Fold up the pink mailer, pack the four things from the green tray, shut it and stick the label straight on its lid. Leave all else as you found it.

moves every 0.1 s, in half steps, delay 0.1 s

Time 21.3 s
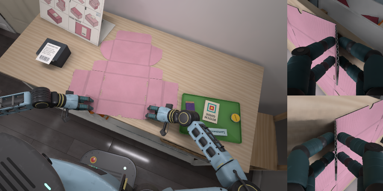C567 R523706316438572530426433509002t519493631i519510631m481510631r481493632e581639231 L449706325568572514427567510002t519512631i519493632m481494632r481510632e341660289

Rt500502499i500499500m500499500r500503499 Lt500489496i500514492m500514492r500485492
Rt500505497i500492497m500492497r500508496 Lt500490496i500515492m500515492r500484492
Rt500509495i500486493m500487493r500514492
Rt500511494i500483491m500483491r500517490
R502498501493500505500t500510495i500484492m500484492r500516491 L497498501493498496500
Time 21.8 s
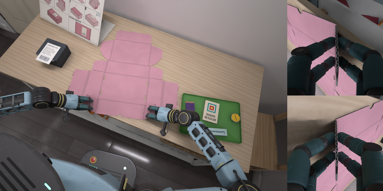C567 R523706316438572530426433509000t519495631i519509631m481509631r481495631e581639231 L449706325568572514427567510000t519509630i519495631m481495630r481509630e341660289

R504494505479502514500 L495494506477498493500
R506490510468502522500m500485493r500515492 L495492511463498488500
R506490510462504526500 L494490512456498484500
R505490507459506528500 L492490512453496483500
R504490502457508527500 L491490509453496483500
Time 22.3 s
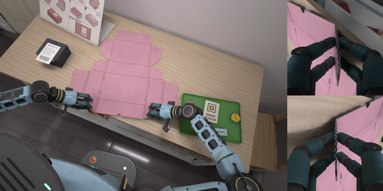C567 R524705317430569519434428522000t519495631i519509631m481509631r481495631e581639236 L449705326572569501431572495000t519509630i519495630m481495630r481509630e341660290

R500492496457508527500 L489492503452496484500
R497492492457510527500 L490494502452494484500
R497496487457512527500 L489494499451494486500
R497496485458514526500 L488496496451492486500
R495496479458516526500 L488496494453492487500e504506502
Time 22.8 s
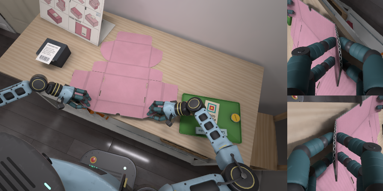C567 R524703316419558506451427548000t519494631i519508630m481509631r481495631e580640243 L447703327580558482440573468000t519510630i519496630m481495630r481509630e342662290

R493496478458518526500e499518497 L487498491452492489500t500490496i500513493r500487494
R492498476458520526500 L488498489454490490500
R495498475459520524500 L488498489453490491500
R493500474460522522500 L488500489454486492500
R494500472460526520500 L489500487455484495500
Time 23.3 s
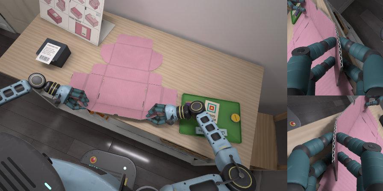C567 R523702311410544502471438573000t519494631i519508630m481509631r481495631e580643242 L444702325585544471448562441000t518510630i519496630m481495630r481509630e342663290

R493500474460528520500 L489500487456480498500
R493500474461530518500i500487493m500484492r500513493 L489500487458480499500
R495500475460530516500 L489500487457478500500
R494500477460530513500 L489500490458478503500
R497498480460530513500 L491500491457476505500
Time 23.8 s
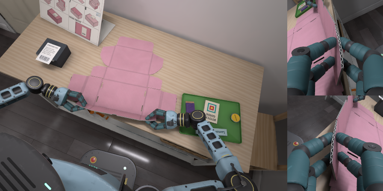C567 R521702307406534510495458591000t518494631i519507630m481510631r481496631e581644236 L442702323590533472459542419000t518510630i519496630m481494631r481508630e341662287

R497500483459530510500 L492500494458476508500
R497500487459530510500 L494500495459474510500
R500500491458530508500 L495500497460474513500t500489495i500512494r500488494
R502498496457530505500 L496498500459474515500
R503498504455528504500 L497498505458474517500i500511494m500517491
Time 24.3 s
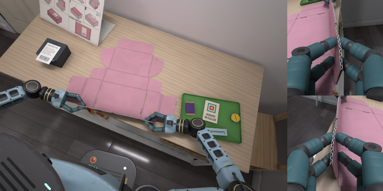C567 R520702304407530520517485598000t519494631i519507630m481510631r481495631e581644230 L442702322593531478473515405000t518510630i519496630m481493631r481508630e338659285

R504498509454526501500 L497498510458474517500
R505498512453524500500i500488494m500482491 L500498513459474519500
R505500512452524498500 L500498513460476522500
R505502512453522496500 L500500513459478524500
R507504513452522493500 L500500513458478526500
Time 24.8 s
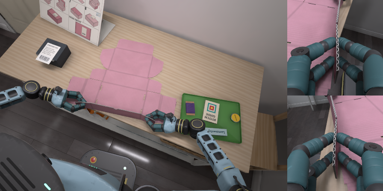C567 R521702306410535526533517593000t519494630i519508629m481510631r481495631e581644227 L442702324592535485490484402000t518509630i519495630m481493631r481508631e337657285

R507504513452520493500 L500502513459480528500
R507506513450520492500 L500504513460480529500
R505506512451518491500 L500504513460482529500
R505506512451516491500t500508497r500515492 L500502513459484531500
R505506512450516488500 L499502515459486531500
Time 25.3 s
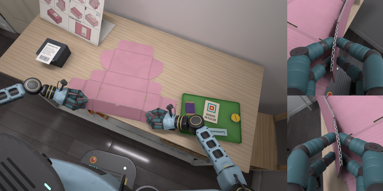C567 R521702309414545525546545577000t519496630i519509630m481509631r481494631e581643228 L443703327588546485508455411000t519507629i519494630m481494631r481509631e338656287

R505506512450514488500 L499504515460486534500t500492497m500517490r500486493
R505508512450514488500 L499504515460486534500
R507508513449510490500 L500506513459490531500e525508535
R506510514449506494500 L499508515457494527500e531512541
R507510513457502496500i500484493m500483490r500517491 L498508513462498521500t500493497i500516493
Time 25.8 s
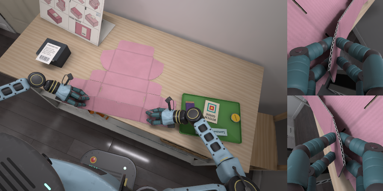C567 R522704312419556515555565552000t519495630i519509630m481509631r481494632e581642234 L443704330580556479527435429000t519507629i519493630m481494631r481509631e342658292

R507510508471500496500i500486495r500516491
R506510505484500496500i500489496 Li500512495m500518489
Ri500491496 Lt500489496i500509496r500487494
hold
hold
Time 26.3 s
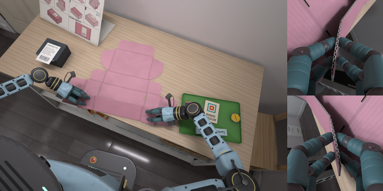C567 R522704313418557509555572541000t519492631i519506629m481509631r481494632e581642240 L443704330577557472532428438000t519510629i519496630m481494632r481508631e345659296

Ri500492497
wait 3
R504508500509488500500t500510497i500495498m500485492r500514493 L496504500508510497500t500491497i500506498m500515491r500489495
R505506496521480504500t500508498i500497499m500487493r500512494 L495502497518518487500t500492498i500504499m500513492r500491496
R504502493532474507500t500507498i500498499m500489493r500511494 L494498495526524480500t500493498i500503499m500512493r500492496
R503500490537472508500m500490495r500510495 L495496493531526475500t500495499m500511494r500493497
R502496487541472508500t499505499i500497499m500491495 L494494490532528473500m500510494
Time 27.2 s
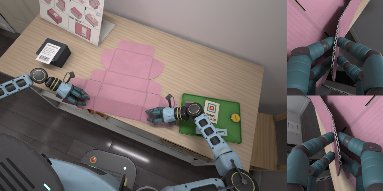C567 R522704312416553509548568555000t519494630i519508630m481509631r481493632e581643239 L443704330580553472521432430000t519509629i519494631m481494631r481509631e344660295

R500494487541472508500t499503500m500492496 L493490487533528474500t500497499
R500492487540470505500 L493490487534530477500t500498500m500509495r500492496
R498492486538468501500 L494492490534532482500i500505498
R497494487536466496500m500492496r500510495 L494494490535536489500m500508496
R497494487534464491500t500502499r500509495 L495494488535536493500
